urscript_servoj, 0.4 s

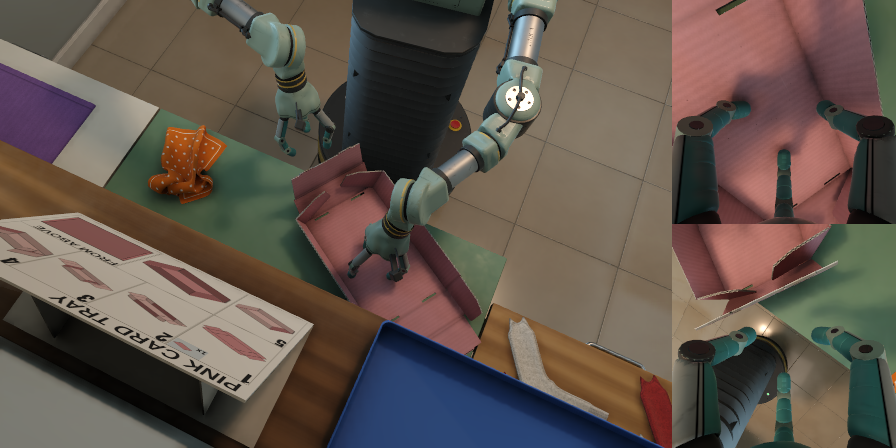R joints 102 47 -99 114 -111 79 -40, 501 -157 113, 22 27 -94, -5 -96 -29, 71, tips 0 -44 147, 38 22 146, -37 22 146. L joints 85 7 -88 43 -117 82 -27, 706 48 25, 25 -19 -95, 73 -61 31, 80, tips 0 50 147, 43 -25 146, -39 -22 146. Torso joints 251. Base. Camera 1122 55 1191, -38 -8 -92, -28 96 3
servoj([1.7793, 0.8116, -1.7285, 1.9850, -1.9406, 1.3789, -0.6931]) # right
rq_move(128) # right
set_thumb([0.000, -0.044, 0.147]) # right
set_index([0.038, 0.022, 0.146]) # right
set_middle([-0.037, 0.022, 0.146]) # right
servoj([1.4832, 0.1271, -1.5332, 0.7566, -2.0506, 1.4308, -0.4731]) # left
rq_move(111) # left
set_thumb([0.000, 0.050, 0.147]) # left
set_index([0.043, -0.025, 0.146]) # left
set_middle([-0.039, -0.022, 0.146]) # left
set_torso([0.251])
set_base([0.000, 0.000, 0.0000])

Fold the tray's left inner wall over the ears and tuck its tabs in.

servoj([1.7258, 0.8237, -1.7042, 1.9941, -1.9863, 1.3855, -0.4016]) # right
rq_move(127) # right
set_middle([-0.038, 0.022, 0.146]) # right
servoj([1.4526, 0.1289, -1.5209, 0.7428, -2.0412, 1.4051, -0.4754]) # left
rq_move(94) # left
set_index([0.044, -0.036, 0.148]) # left
set_middle([-0.045, -0.028, 0.147]) # left
set_base([0.000, 0.000, -0.0001])
